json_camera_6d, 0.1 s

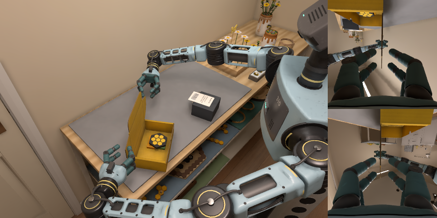R -75 -75 1042, -14 81 -57, 99 11 -8, 25, tips 19 -21 131, 19 21 131, -19 22 131, -19 -21 131. L -141 151 798, 17 -53 83, -98 -11 14, 26, tips 19 21 131, 19 -20 131, -19 -21 131, -19 21 131. Base. Camera 846, 0 -73 -69
{"right": {"position": [-0.075, -0.075, 1.042], "rotation": [0.005, 0.572, 0.820, 0.990, 0.113, -0.085], "gripper": 0.025, "thumb": [0.019, -0.021, 0.131], "index": [0.019, 0.021, 0.131], "middle": [-0.019, 0.022, 0.131], "ring": [-0.019, -0.021, 0.131]}, "left": {"position": [-0.141, 0.151, 0.798], "rotation": [-0.017, 0.838, 0.546, -0.984, -0.110, 0.137], "gripper": 0.026, "thumb": [0.019, 0.021, 0.131], "index": [0.019, -0.020, 0.131], "middle": [-0.019, -0.021, 0.131], "ring": [-0.019, 0.021, 0.131]}, "base": [0.000, 0.000, 0.000]}

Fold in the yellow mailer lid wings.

{"right": {"position": [-0.080, -0.074, 1.040], "rotation": [0.051, 0.602, 0.797, 0.984, 0.104, -0.142], "gripper": 0.026, "thumb": [0.019, -0.020, 0.131], "index": [0.019, 0.021, 0.131], "middle": [-0.019, 0.022, 0.131], "ring": [-0.019, -0.022, 0.131]}, "left": {"position": [-0.140, 0.151, 0.798], "rotation": [-0.018, 0.838, 0.546, -0.984, -0.110, 0.137], "gripper": 0.026, "thumb": [0.019, 0.021, 0.131], "index": [0.019, -0.021, 0.131], "middle": [-0.019, -0.021, 0.131], "ring": [-0.019, 0.021, 0.131]}, "base": [0.000, 0.000, 0.000]}
